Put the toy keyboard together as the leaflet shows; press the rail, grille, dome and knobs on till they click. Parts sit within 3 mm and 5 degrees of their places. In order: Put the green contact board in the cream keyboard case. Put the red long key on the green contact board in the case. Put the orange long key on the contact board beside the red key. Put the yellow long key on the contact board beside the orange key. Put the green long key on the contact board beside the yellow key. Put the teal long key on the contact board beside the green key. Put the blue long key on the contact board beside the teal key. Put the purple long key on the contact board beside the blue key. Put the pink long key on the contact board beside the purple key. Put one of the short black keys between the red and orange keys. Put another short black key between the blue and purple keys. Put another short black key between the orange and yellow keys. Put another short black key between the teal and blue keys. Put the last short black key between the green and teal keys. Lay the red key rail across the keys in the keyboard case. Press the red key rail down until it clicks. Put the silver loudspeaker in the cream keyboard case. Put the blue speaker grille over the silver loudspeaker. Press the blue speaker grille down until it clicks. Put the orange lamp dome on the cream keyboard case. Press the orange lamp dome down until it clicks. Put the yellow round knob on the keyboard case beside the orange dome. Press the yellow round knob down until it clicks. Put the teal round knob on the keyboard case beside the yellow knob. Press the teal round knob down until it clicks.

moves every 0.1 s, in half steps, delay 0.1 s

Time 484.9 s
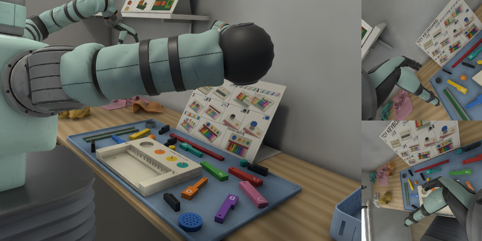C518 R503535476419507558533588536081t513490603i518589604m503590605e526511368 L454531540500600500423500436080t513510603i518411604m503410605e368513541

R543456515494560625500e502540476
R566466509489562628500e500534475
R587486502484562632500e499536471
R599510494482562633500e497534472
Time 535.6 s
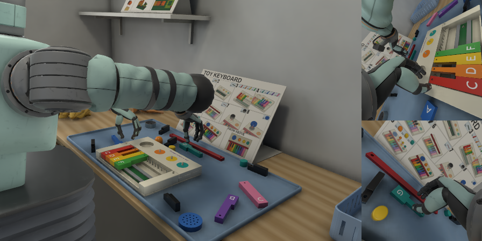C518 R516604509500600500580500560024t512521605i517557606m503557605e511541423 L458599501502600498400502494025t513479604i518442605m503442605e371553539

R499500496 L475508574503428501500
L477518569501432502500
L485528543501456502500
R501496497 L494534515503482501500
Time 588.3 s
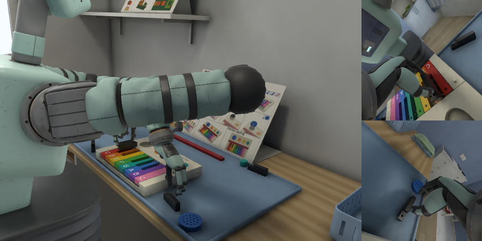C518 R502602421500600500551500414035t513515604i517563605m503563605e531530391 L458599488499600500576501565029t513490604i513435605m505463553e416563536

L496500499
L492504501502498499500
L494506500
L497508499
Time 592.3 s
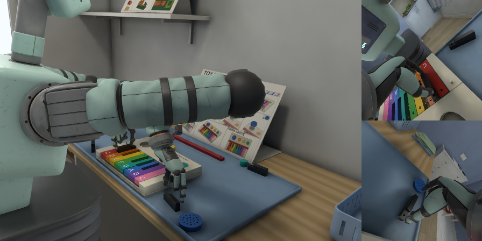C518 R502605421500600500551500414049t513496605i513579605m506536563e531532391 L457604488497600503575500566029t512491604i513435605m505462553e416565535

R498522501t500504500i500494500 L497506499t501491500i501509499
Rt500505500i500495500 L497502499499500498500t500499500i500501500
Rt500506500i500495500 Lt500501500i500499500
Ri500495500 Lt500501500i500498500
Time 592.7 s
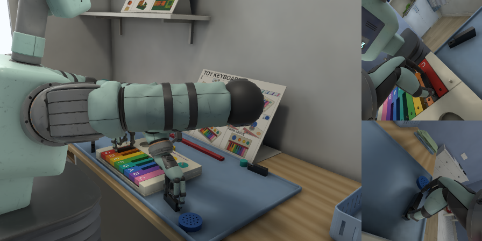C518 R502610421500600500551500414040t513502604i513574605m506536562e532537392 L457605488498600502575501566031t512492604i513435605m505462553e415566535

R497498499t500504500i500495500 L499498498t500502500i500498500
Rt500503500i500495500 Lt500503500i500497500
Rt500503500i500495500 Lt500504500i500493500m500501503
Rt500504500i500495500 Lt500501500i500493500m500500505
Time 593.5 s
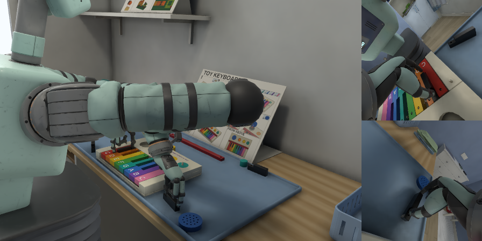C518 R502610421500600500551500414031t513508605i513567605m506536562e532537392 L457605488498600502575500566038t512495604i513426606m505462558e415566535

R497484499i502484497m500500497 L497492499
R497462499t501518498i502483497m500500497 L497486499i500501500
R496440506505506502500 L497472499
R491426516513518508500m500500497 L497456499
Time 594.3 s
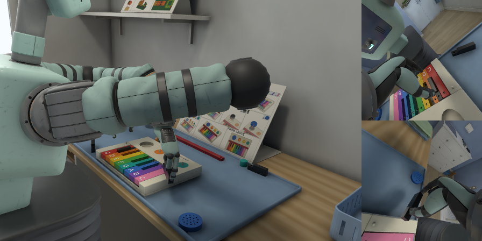C518 R498593428495598520528521406028t513510605i513566605m506536556e531526385 L456592490504600508569492572036t513494604i513427606m505463562e412556539

R461492564524570502500 L472484560534442476500
R458496569506574500500 L471490569526434485500
R459502573489574504500m500501499 L473496575509430495500
R462506570475570513500 L475506576485430501500
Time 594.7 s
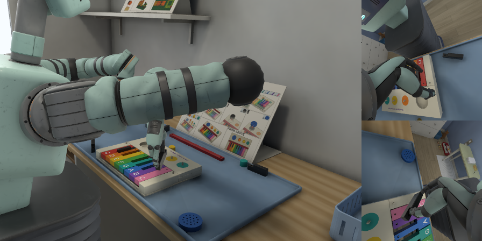C518 R490592444511593535471536411028t513510605i513566605m506536553e530526392 L450587506509593537524462589036t513494604i513428606m505463562e396551545

R467510564467564520500 L476510574466434499500e406522502
R473516558464558525500 L475512570456440496500
R481524544470544525500 L479510558459452493500
R488530525482526517500 L484506539470466491500
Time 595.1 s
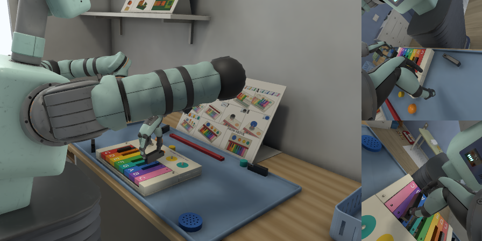C518 R483595457506600505430508429029t513510605i513566605m506537553e526528410 L445590521497599512478488597036t513494604i513428606m505463562e375553546

R494528508494512508500 L490504520483480493500
L498500505
hold
R501498497500500500500 L501496496500500500500
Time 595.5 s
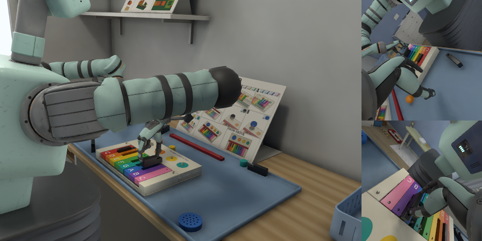C518 R482600460500600500424500435029t513510605i513566605m506537553e525534414 L443591525500600500465500594036t513494604i513428606m505463562e366555544

R499498498 L499498498
hold
R499498496
R499502496 L499496496
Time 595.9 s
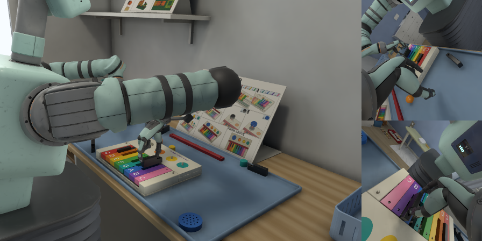C518 R482600460500600499424500435029t513510605i513566605m506537553e525534414 L443591526500600500465500594036t513494604i513428606m505463562e366555544

R499504496
R499506496498500501500
R499506498
R499508498
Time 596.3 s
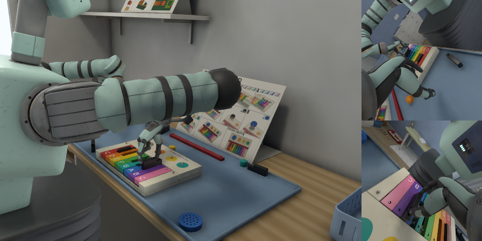C518 R482601460500600498424499435029t513510605i513566605m506537553e525535415 L443591525500600500465500594036t513494604i513428606m505463562e366555544

hold
R499500496
hold
hold
R501502497
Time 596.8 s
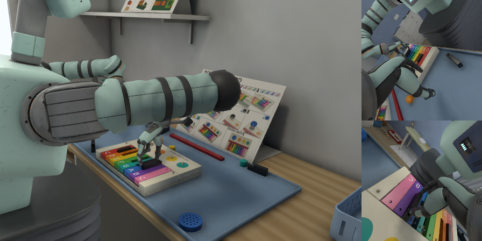C518 R482603460500600498424499435029t513510605i513566605m506537553e525536415 L443591525500600500465500594036t513494604i513428606m505463562e366555544

R501508497
R499508498500502500500
R499508496t501513499i501487498
Rt500504500i500495500
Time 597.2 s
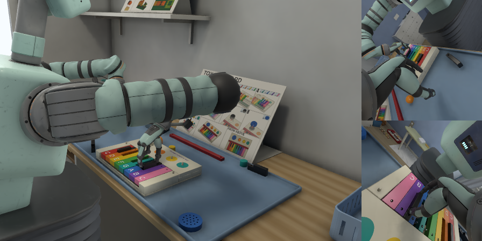C518 R482604460500600498423499436029t513510605i513566605m506537553e525538415 L443591526500600500465500594036t513494604i513428606m505463562e366555544

Rt500499500i500501500
Rt500499500i500501500
Rt500498500i500502500
Rt500498500i500502500
Rt500496500i500505500m500500501
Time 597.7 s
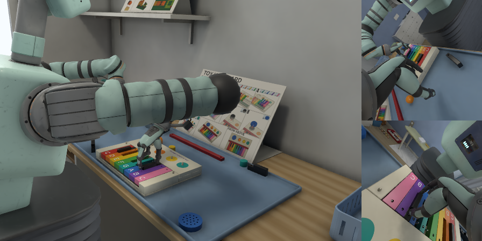C518 R482605459500600498423499436032t513508605i513568605m506537553e525538415 L443591526500600500465500594036t513494604i513428606m505463562e366555544

Rt500498500m500499505
Rt500499500m500499507
Rm500499507
R499496498m500500505
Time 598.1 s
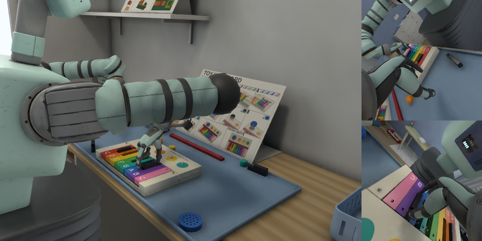C518 R482605459500600498423499436036t513505605i513572606m506536557e525538415 L443591526500600500465500594036t513494604i513428606m505463562e366555544

R499484498
R499472498m500501502
R501468497
R499472498
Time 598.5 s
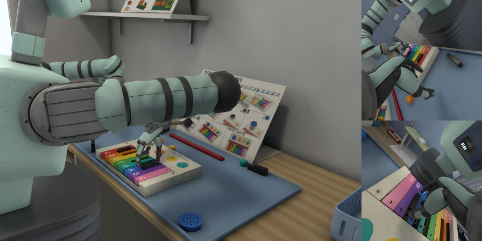C518 R482602460500600498423499436036t513506605i513573605m506536562e525536415 L443591526500600500465500594036t513494604i513428606m505463562e366555544

R499482496
hold
hold
hold
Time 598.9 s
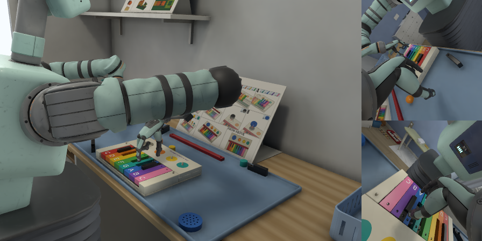C518 R482599459500600498423499436037t513506605i513573605m506537562e525534414 L443591526500600500465500594036t513494604i513428606m505463562e366555544

R499500498 L501498496
Re494496502 L499500496e508502497
Re490492501 L499500498e506496494
R499498498e487490500 L499498498500500500500e505492490
Re485492501 L499498496e507490489
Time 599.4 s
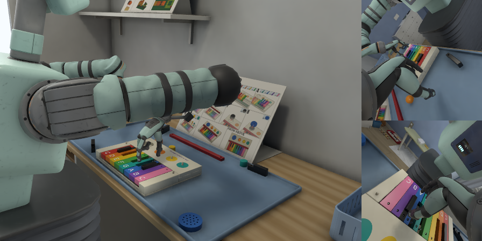C518 R482599460500600498423499436037t513506605i513573605m506537562e524533414 L443591526500600500465500594036t513494604i513428606m505463562e366555544

Re484488501 Le506488487
Re484488501 Le506488487
R501498497e485490501 L499498498e506488487
Re487492500 L499496498e505490490
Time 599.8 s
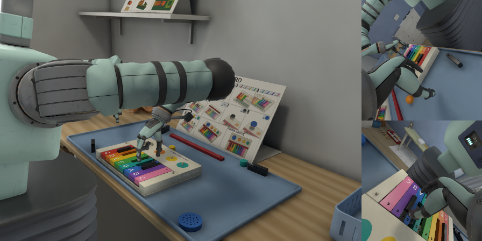C518 R482599460500600498423499436037t513506605i513573605m506537562e521530414 L443591525500600500465500594036t513494604i513428606m505463562e366551541

R499496496 Le506492494
L499496496
hold
hold
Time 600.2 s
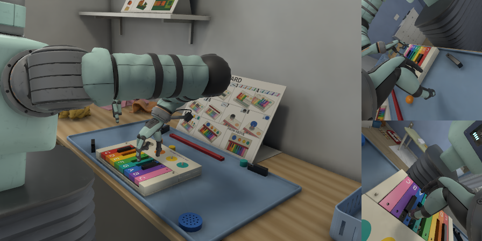C518 R481599459500600498423499436037t513506605i513573605m506537562e519528414 L443591525500600500465500594036t513494604i513428606m505463562e366549539

hold
hold
R499492498 L496496495t500501500i500499500
R501478497 L487502486500502500500t500502500i500498500
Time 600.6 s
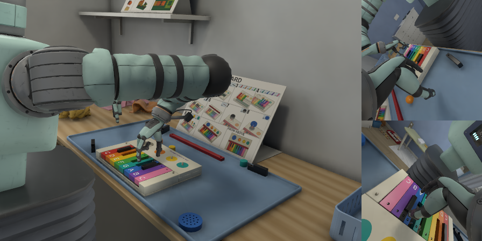C518 R482599460500600498423499436037t513506605i513573605m506537562e519528414 L443591525500600500465500594036t513494604i513428606m505463562e366549540

R505462496503504497500 L472508474500504500500
R527452491511516488500 L452516457500506500500t500502500i500498500
R552454485519530475500 L436522443500508500500
R569466481522542465500 L436530442500508500500
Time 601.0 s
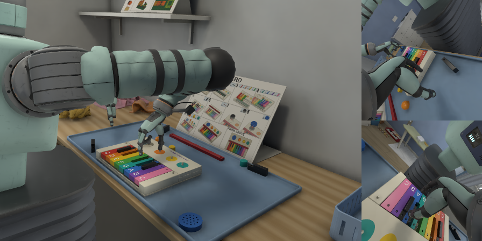C518 R485592459504600502420504440037t513506605i513573605m506537562e521523410 L437594520500600500468500595038t513496604i513426606m505463562e360550538

R580480481519548464500e517458433 L444538447501506502500
R587488483512552468500 L466540467501504502500
R592492486508554474500 L485534488
R597498486502554489500 L496520495
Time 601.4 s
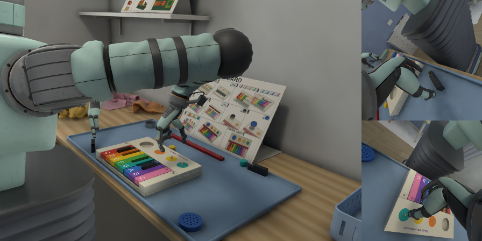C518 R502587456531595509409533473037t513506605i513573605m506537562e525514395 L426602510500600501472499596039t513496604i513425606m505463562e350552535

R597500486501554504500
R598504484502554518500
R597508482504554530500 L499496498
R594510483510550537500
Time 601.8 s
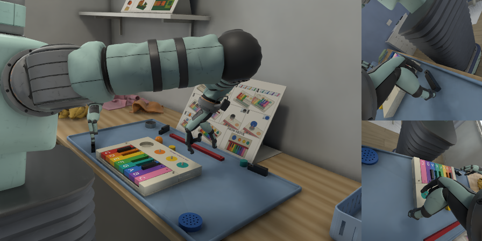C518 R524588453531595496406531513037t513506605i513573605m506537562e527515386 L425605510500600500473500596039t513496604i513425606m505463562e350553534

R585510484514544535500e506562479
R563508487513534527500e504562486
R539506491510522518500e500548494
R517500494505510509500
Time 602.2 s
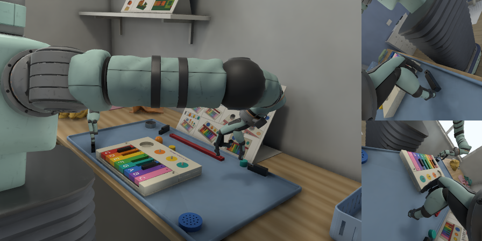C518 R541591449504600498411504546037t513506605i513573605m506537562e528527381 L425605510500600500472499596039t513496604i513425606m505463562e350553534

hold
hold
hold
hold
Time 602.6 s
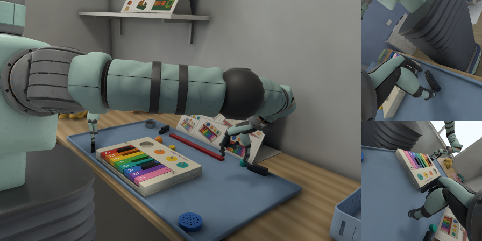C518 R544591449499600500413499550037t513506605i513573605m506537562e528530380 L425605510500600500473499596039t513496604i513425606m505463562e350553534

R499498498
L497502499
L496510499499498498500
L496516499
L497518499
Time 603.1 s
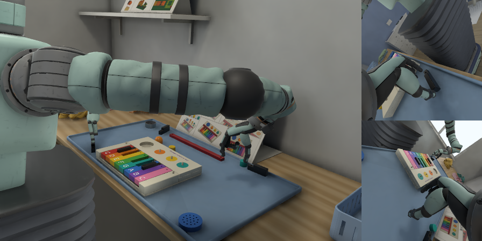C518 R544591449500600500413500549037t513506605i513573605m506537562e528530380 L425606510500600500472500596039t513496604i513425606m505463562e349554534

L499514498t500495500i500504500
hold
Lt500495500
Lt500496500i500504500
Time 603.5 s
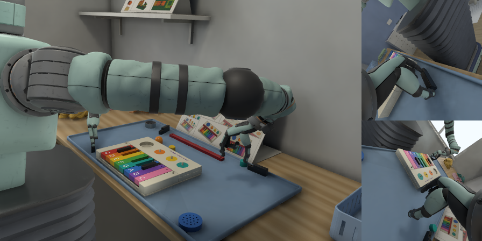C518 R544591449500600500413500549037t513506605i513573605m506537562e528530380 L425610510500600500472500596035t513493604i513428606m505463562e349556533

Lt500496500i500504500
Li500504500
Lt500501500i500501500
Lt500495500i500505500
Lt501488499i501511499m500500497
Lt501482498i501516498
L499486498
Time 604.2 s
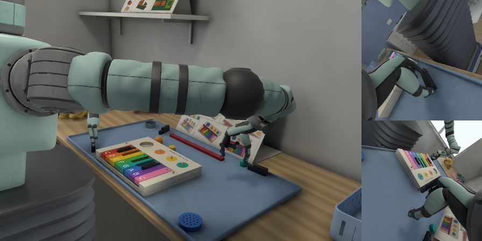C518 R544591449500600500413500549037t513506605i513573605m506537562e528530380 L425610510500600500472500596029t513489605i512432606m505463562e349556533

L499464498t501483497i502517497m500500497
L504442494500492500500t501483497i502518497
L514428487500474500500m500500497
L528438476498454501500m500500497
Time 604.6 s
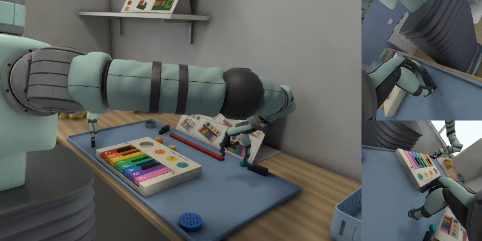C518 R544591449500600500413500549037t513506605i513573605m506537562e528530380 L425603510500600500469500595027t513488605i513433605m505463558e349552534

L542470467498436501500e500502500
L548492462500426500500e508520497
L550496462499424498500m500500498e514526497
L550498462499422498500e527536497
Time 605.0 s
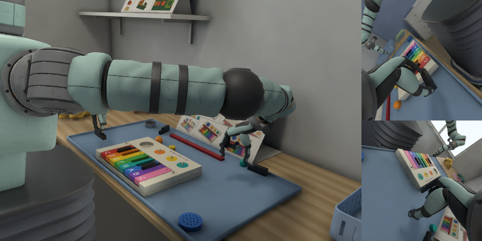C518 R544591449500600500413500549037t513506605i513573605m506537562e528530380 L434595503499600500431499572027t513488605i513433605m505463555e349550535

L550498460499422498500e543550496
L550498460499422498500e563564493
L552498461502420499500m500499499e587574487
L552498461502420499500e607576478
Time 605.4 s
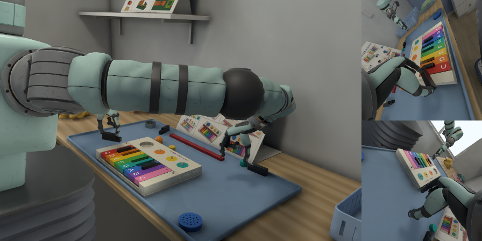C518 R544591449500600500413500549037t513506605i513573605m506537562e528530380 L445595495499600499403499523027t513488605i513433605m505463554e357559534

L552496461501420497500e622570467
L550498462502422499500e629562456
L548500462502424499500e628554442
L540506468502440499500e598546439
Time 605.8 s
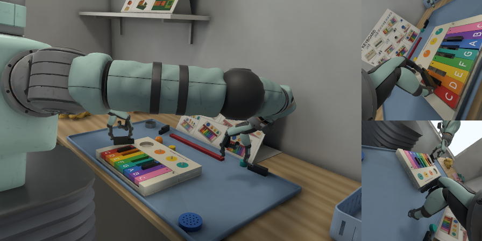C518 R544591449500600500413500549037t513506605i513573605m506537562e528530380 L456595487499600499407499463028t513488605i513433605m505462553e382574527

L525520479502464499500e552534453
L511522488502482499500e518520473
L501510496
hold
